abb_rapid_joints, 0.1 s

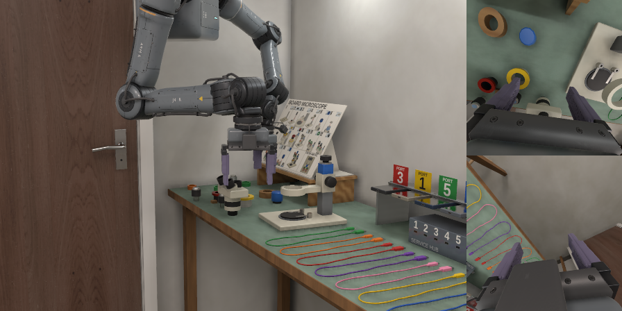R joints -21 -4 20 122 21 -101 34, 269 -380 248, 0 0 -100, -96 -27 0, 94. L joints 52 61 -116 115 -37 -38 -14, 210 295 152, 0 0 -100, 60 -80 -1, 93. Torso joints 704. Base. Camera 511 -1732 528, -20 97 -16, 98 20 0
T_ROB_R: MoveAbsJ [-21.5,-3.6,19.9,121.8,20.7,-101.3,34.4], vmax, fine, tool0;
T_ROB_R: g_MoveTo 94.0;
T_ROB_L: MoveAbsJ [51.8,60.8,-115.7,114.6,-37.4,-38.3,-13.7], vmax, fine, tool0;
T_ROB_L: g_MoveTo 93.2;
Set_torso [703.9];
Set_base [0.0,0.0,0.0];

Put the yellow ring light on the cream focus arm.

T_ROB_L: MoveAbsJ [45.3,63.0,-117.3,112.8,-26.8,-39.7,-14.2], vmax, fine, tool0;
Set_base [0.0,-0.1,0.0];
